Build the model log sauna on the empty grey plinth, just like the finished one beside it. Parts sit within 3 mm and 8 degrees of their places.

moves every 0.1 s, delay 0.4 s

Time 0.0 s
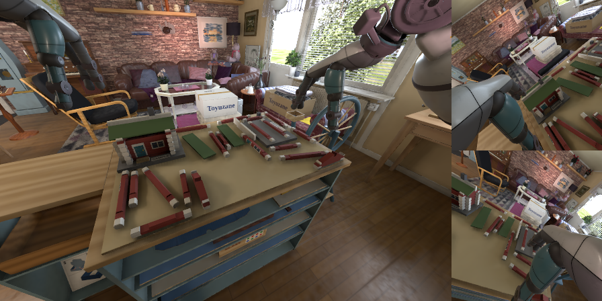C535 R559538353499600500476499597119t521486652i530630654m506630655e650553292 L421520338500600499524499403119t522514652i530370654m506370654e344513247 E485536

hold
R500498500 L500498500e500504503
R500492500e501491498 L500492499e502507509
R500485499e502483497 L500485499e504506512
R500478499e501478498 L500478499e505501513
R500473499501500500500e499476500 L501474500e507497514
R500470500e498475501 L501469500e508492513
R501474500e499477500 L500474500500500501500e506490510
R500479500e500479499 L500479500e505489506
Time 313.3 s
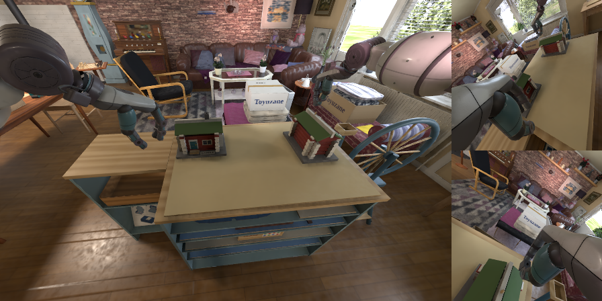C542 R614578433501600501498499600004t521541653i524576655m509555579e642525297 L442568343500600499442500418030t521468653i530417655m506417655e335537256 E494542

R499508497
hold
hold
R499499500
hold
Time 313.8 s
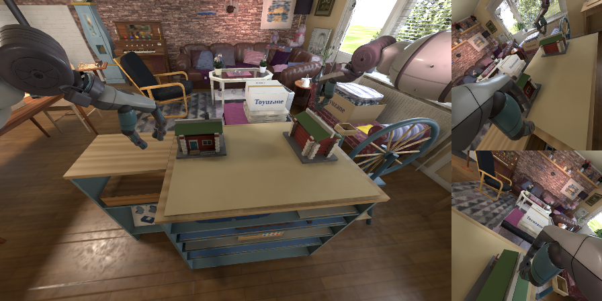C542 R609578421501600501495499600004t521541653i524576655m509555579e650524287 L442569343500600499442500418030t521468653i530417655m506417655e335537256 E494542

hold
R500502500
R500503500
R500505500
R500506500500501500500
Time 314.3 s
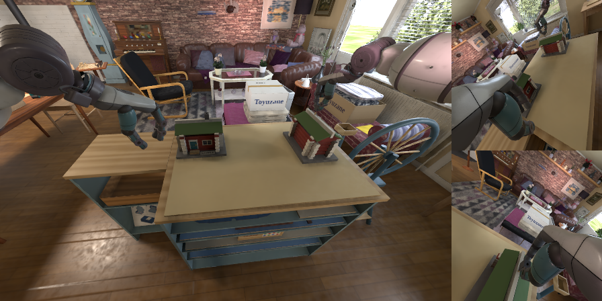C542 R609579421500600500495500600004t521541653i524576655m509555579e650525287 L442569343500600499442499418030t521468653i530417655m506417655e336537256 E494542

R500507499
R500507500
R500506500
R500506500
R500506500
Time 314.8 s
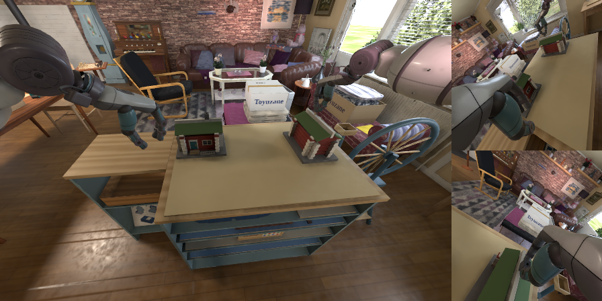C542 R609581421500600500496500600004t521541653i524576655m509555579e650525287 L442569343500600499442499418030t521468653i530417655m506417655e335537256 E494542

R500505500
R500504500
R500503500
hold
R500500499
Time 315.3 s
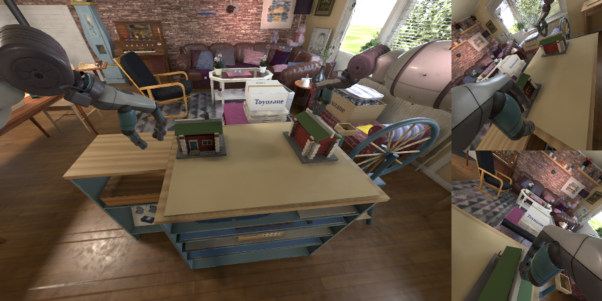C542 R609584421500600500496500600004t521541653i524576655m509555579e650526287 L442569343500600499442499418030t521468653i530417655m506417655e336537256 E494542

hold
hold
hold
Rt501509498i501491498
Rt499500500i500499500
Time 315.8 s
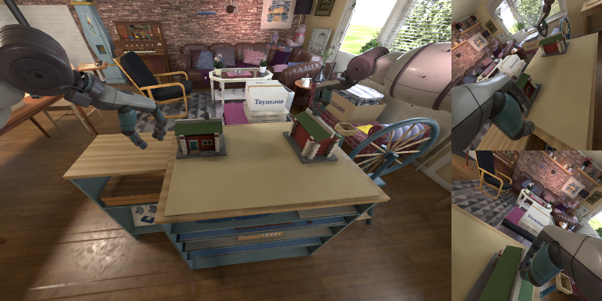C542 R609585421500600500496500600004t521541653i524576655m509555579e650527287 L442569343500600499442499418030t521468653i530417655m506417655e336537256 E494542

Rt500499500i500501500
hold
Rt501500500i500501500
Rt501499500
Rt500495499i499505499m500500501
Rt500491499i499509499m500498504
Rt500492500m500499509
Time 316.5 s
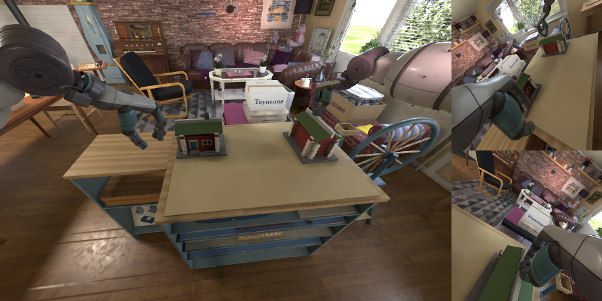C542 R609585421500600500496500600007t521539653i523578655m509555579e650527287 L442569343500600499442499418030t521468653i530417655m506417655e336537256 E494542

Rm500501509
Ri500501500m500501508
Rm500500505
R500497500m500500503
R500492500
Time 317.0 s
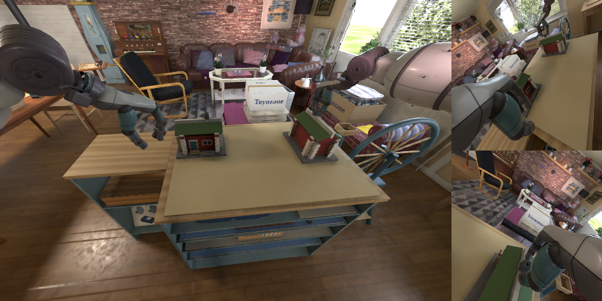C542 R609585421500600500496500600019t521531653i522586654m509553586e650527287 L442569343500600499442499418030t521468653i530417655m506417655e336537256 E494542

R501483500
R502474498m500500501
R510466493e504490493
R522463486e509490484
R534467479
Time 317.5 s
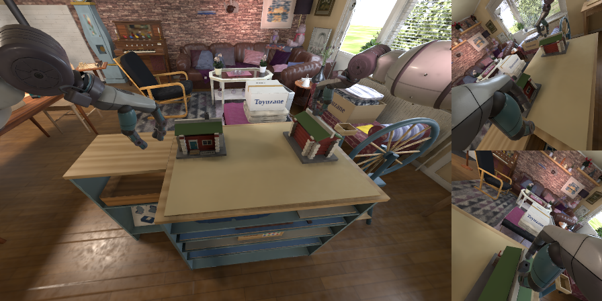C542 R609583420500600500496500600021t521529653i523587654m509554592e650527287 L442569343500600499442499418030t521468653i530417655m506417655e335537256 E494542

R541477474
R541487475
R536496479
R526505485
R514509491
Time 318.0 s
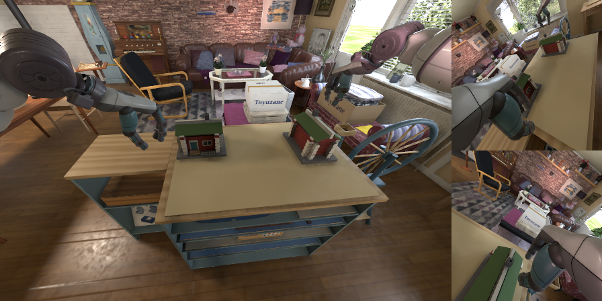C542 R621567413500600501496499600021t521529653i523587654m509554593e656525278 L442570343500600499442499418030t521468653i530417655m506417655e336538257 E494542

R505509496
hold
R501501500
hold
hold
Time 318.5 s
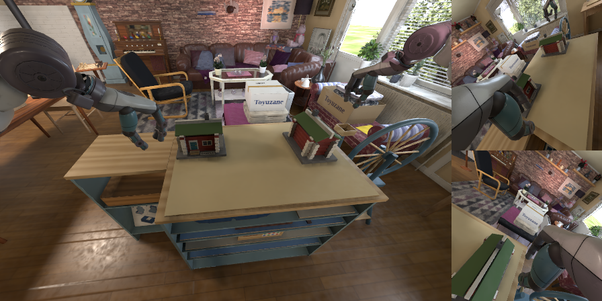C542 R633568406500600500496500600021t521529653i523587654m509554593e660527269 L442570343500600499442500418030t521468653i530417655m506417655e335538257 E494542

hold
hold
hold
hold
hold
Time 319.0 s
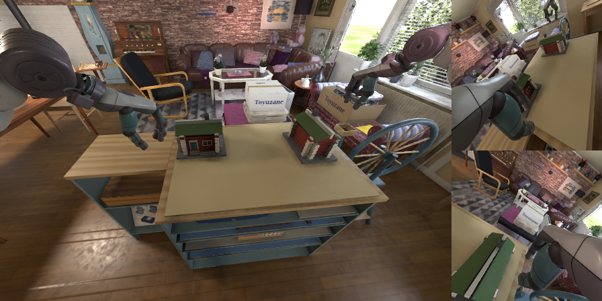C542 R633568406500600500496500600021t521529653i523587654m509554593e660528269 L442570343500600499442499418030t521468653i530417655m506417655e335538257 E494542

hold
hold
hold
hold
hold
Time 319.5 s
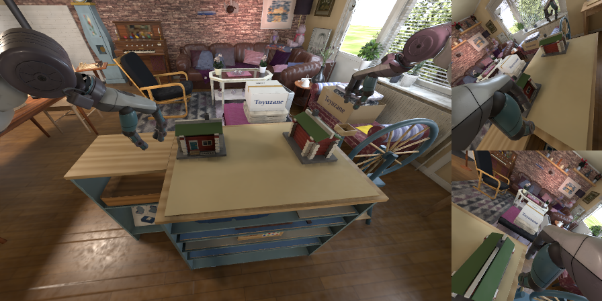C542 R633568406500600500496500600021t521529653i523587654m509554593e660528269 L442570343500600499442499418030t521468653i530417655m506417655e335538257 E494542

done
